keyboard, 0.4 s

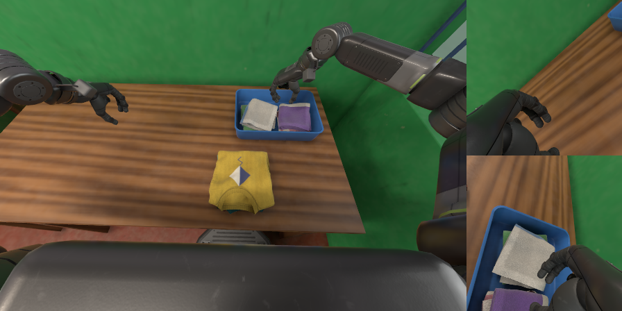R 189 421 484, 22 98 -1, -85 19 49, 35, tips 15 22 124, 23 72 125, 6 72 125, -10 40 66, -22 39 60. L -358 378 367, 0 100 1, -13 1 -99, 37, tips 15 -21 124, 24 -73 125, 6 -73 125, -10 -40 66, -22 -39 59. Base. Camera 567, 0 87 50, 100 0 0

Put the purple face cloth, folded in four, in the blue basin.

R> d1 r4 s2 e1 z2 thumb 0 -4 0 index 0 4 0 middle 0 4 0
